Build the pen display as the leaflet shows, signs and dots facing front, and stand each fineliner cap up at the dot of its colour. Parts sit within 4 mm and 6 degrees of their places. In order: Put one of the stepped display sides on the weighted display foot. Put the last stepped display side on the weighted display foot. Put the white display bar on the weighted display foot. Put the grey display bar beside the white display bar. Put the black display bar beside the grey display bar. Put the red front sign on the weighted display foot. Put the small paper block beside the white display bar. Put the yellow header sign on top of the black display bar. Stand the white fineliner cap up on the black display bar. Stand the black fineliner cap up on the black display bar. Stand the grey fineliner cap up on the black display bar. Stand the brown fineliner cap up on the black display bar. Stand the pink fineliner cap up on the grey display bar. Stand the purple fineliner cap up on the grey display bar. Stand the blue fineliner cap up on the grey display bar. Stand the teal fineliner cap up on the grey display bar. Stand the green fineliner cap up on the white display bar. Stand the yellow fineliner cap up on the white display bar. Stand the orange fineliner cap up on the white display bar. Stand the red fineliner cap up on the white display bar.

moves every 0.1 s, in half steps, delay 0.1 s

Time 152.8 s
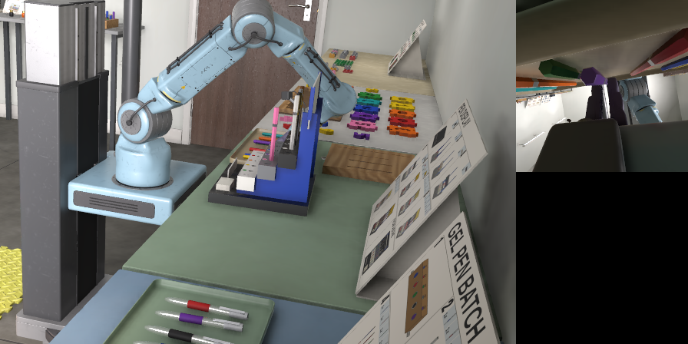C519 R524622671429569515479500402008e500540635

R500482500
hold
hold
R499480497
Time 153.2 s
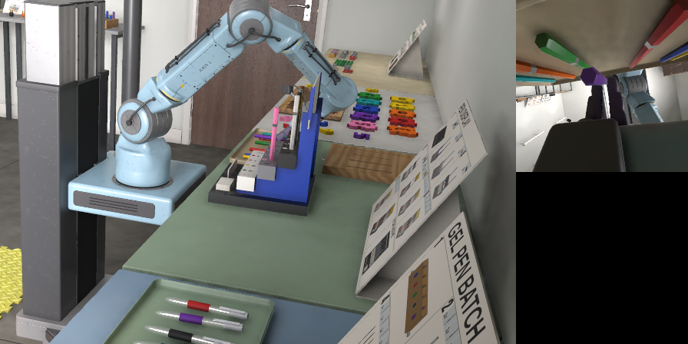C519 R524618671429569515479500402008e498539636

R499458493499500497500
R497432479498500490500
R494414462496500480500
R487412440495500469500e401436507
